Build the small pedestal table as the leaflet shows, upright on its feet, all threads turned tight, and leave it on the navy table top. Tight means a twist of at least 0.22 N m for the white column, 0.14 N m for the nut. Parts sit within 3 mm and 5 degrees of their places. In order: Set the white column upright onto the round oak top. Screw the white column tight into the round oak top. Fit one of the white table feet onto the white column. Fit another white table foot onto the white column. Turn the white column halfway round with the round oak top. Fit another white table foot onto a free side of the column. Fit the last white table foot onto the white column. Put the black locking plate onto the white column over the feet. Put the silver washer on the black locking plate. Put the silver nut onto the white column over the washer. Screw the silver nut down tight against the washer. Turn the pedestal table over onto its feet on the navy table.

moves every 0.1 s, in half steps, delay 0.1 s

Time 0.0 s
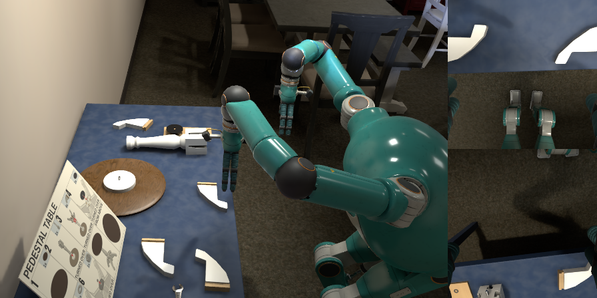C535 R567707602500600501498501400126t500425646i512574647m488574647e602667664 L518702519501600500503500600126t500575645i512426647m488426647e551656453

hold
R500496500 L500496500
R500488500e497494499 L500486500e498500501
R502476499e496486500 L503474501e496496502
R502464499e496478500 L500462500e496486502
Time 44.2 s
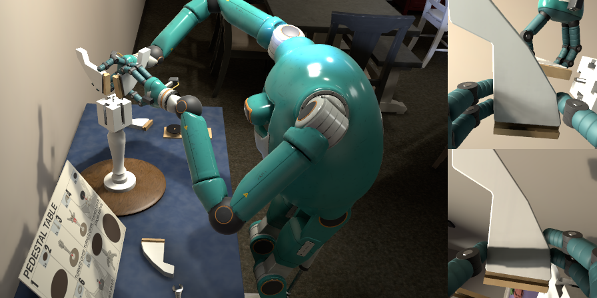C535 R415666580439501421474594522053t500460645i512528646m488532646e500623663 L442652553422500562510599513056t500541645i512467646m488467647e516696463

R504516500500504504500e494510496 L500500500
R504514498
R501510497
R500508500
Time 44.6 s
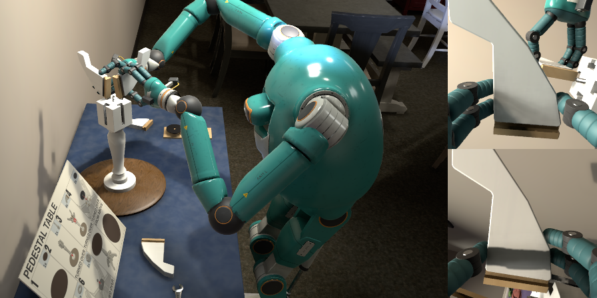C535 R415669580437500422472594522053t500460645i512528646m488532646e499625663 L442652553422500562510599513056t500541645i512467646m488467647e516696463

R500508500
R500506500
R500506500498500496500
R500506500495500494500
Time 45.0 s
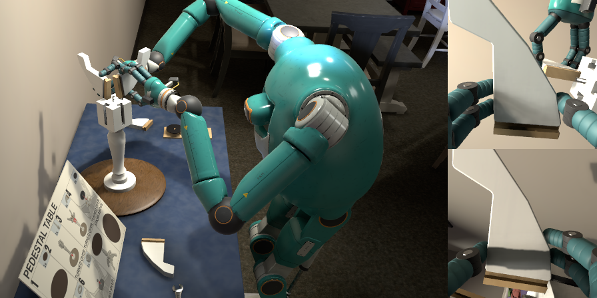C535 R415670580437500422473594522053t500460645i512528646m488532646e499625663 L442652553422500562510599513056t500541645i512467646m488467647e516696463

R498508501495500494500
R498508501495500494500
R500510500495500494500
R500514500495500494500
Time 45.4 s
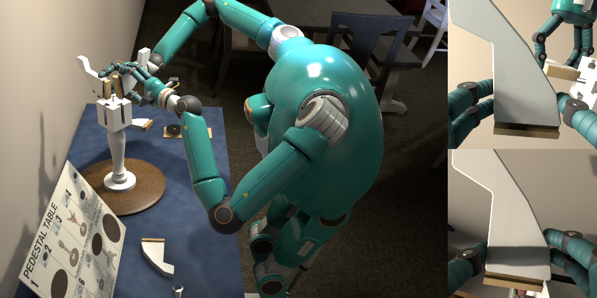C535 R415672580437500422478596518053t500460645i512528646m488532646e499627662 L442652553422500562510599513056t500541645i512467646m488467647e516696463

R499516498496500493500
hold
hold
R502512499
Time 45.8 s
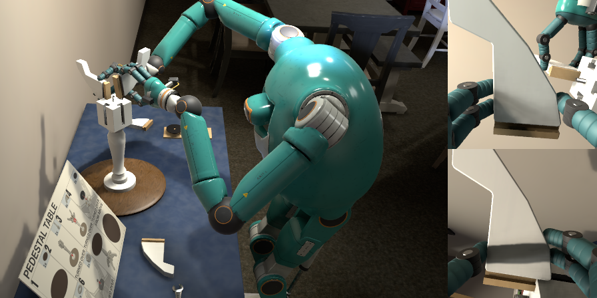C535 R415674580437501422481597516053t500460645i512528646m488532646e498628662 L442652553422500562510599513056t500541645i512467646m488467647e516696463

R501526497
R501534497
R501534497
R501534497e490516489
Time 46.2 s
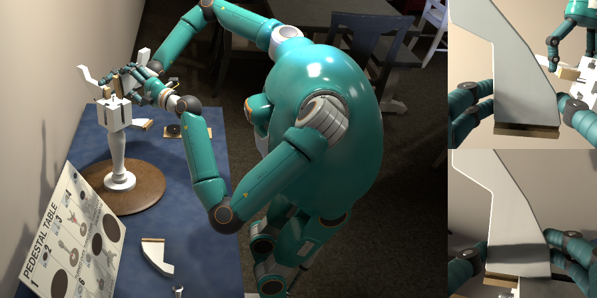C535 R415680580437501422481597516053t500460645i512528646m488532646e497631661 L442652553422500562510599513056t500541645i512467646m488467647e516696463

R501532497e489516488
R501528497
R501524497
R501516497
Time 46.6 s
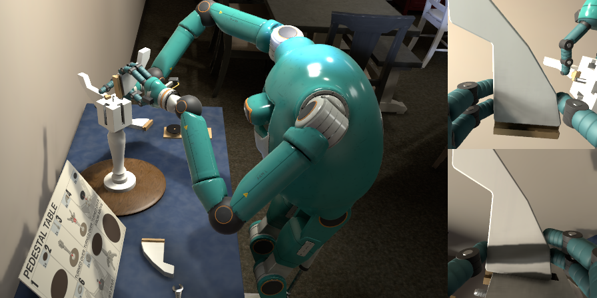C535 R415687580437501422481597516053t500460645i512528646m488532646e495635659 L442652553422500562510599513056t500541645i512467646m488467647e516696463

R501510497
R501506497
R501504497
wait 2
Rt500514498i500491498m500488498
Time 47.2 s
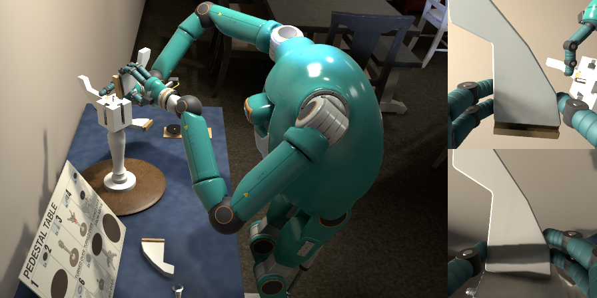C535 R415688580437500422481597516053t500460645i512528646m488532646e494636659 L442652553422500562510599513056t500541645i512467646m488467647e516696463

Rt500501500i500500501m500500501
Rt500499500i500502500m500501500
Rt500498500i500503500m500503500
Rt500497500i500504500m500504500
Rt500493500i500512500m500510500
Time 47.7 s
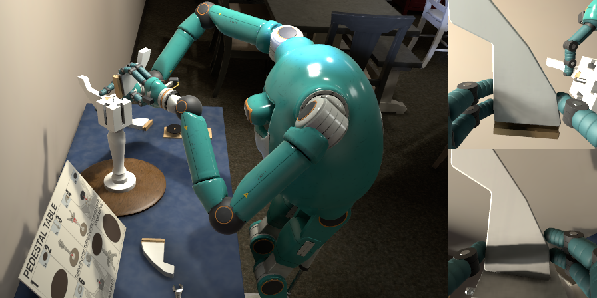C535 R415688580437500422481597516059t500456645i512530647m488534647e494636659 L442652553422500562510599513056t500541645i512467646m488467647e516696463

Rt500488500i500518500m500514500
Rt500491500
Rt500498500
Rt500504500
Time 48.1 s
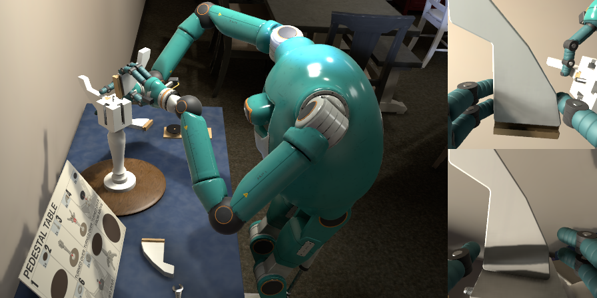C535 R415688580437501422481597516083t500446645i512546647m488546647e494636659 L442652553422500562510599513056t500541645i512467646m488467647e516696463

hold
hold
hold
R501500502
L498502514
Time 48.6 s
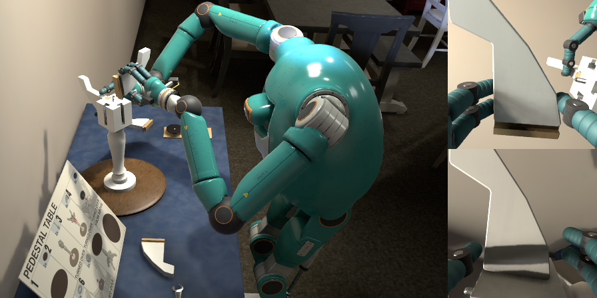C535 R415688580437501422481597516082t500450645i512549647m488549647e494636659 L442652553422500562510599513056t500541645i512467646m488467647e516696463

L493508539e485504532
R508502512 L493514569
R525500532 L493518596
R544502559 L493524605
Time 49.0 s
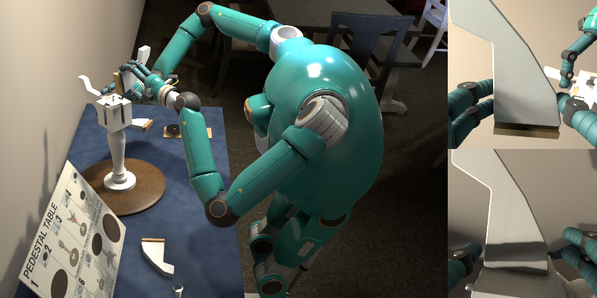C535 R416688582437501422481597516082t500450645i512549647m488549647e495636660 L440654564422500563510599513056t500541645i512467646m488467647e513697470

R560504582501500497500e552476557 L493528600
R566514594509500491500e563470562 L492536567500498500500
R561526597522502482500e576468564 L489542517
R564538584540502477500e586466562 L488538490
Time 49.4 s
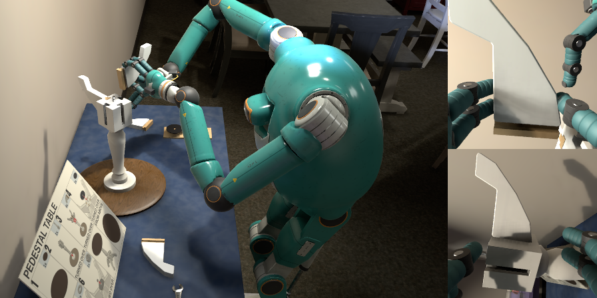C535 R429691600437508423486597521082t500450645i512549647m488549647e506632671 L438661582421500562510599513056t500541645i512467646m488467647e512701489

R571542560560500476500e586456550
R581550539570494478500
R588558527569486485500
R587574521556490478500 L499506498
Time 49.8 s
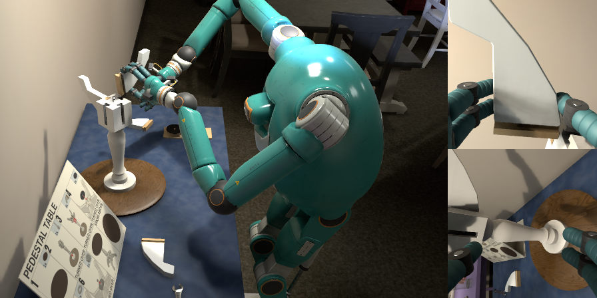C535 R446701612443550435500579561082t500450645i512549647m488549647e523623682 L437664580421500562510599513056t500541645i512467646m488467647e514702488

R578580521538502465500
R572570517532516452500e486490491
R566544511536522448500e482496491
R565524509544522446500e473494482
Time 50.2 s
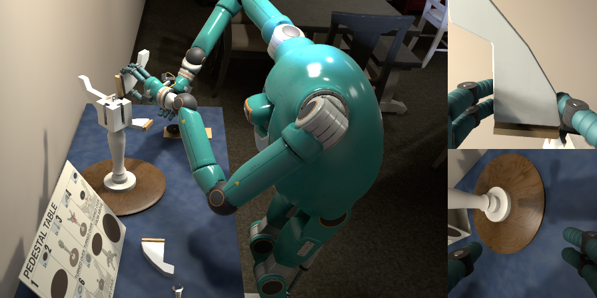C535 R464718617461581457522554581082t500450645i512549647m488549647e526620683 L437665580421500562510599513056t500541645i512467646m488467647e514703488

R563510517550516449500e456486471
R559508524550508454500
R549508522539502462500
R532506515525498474500
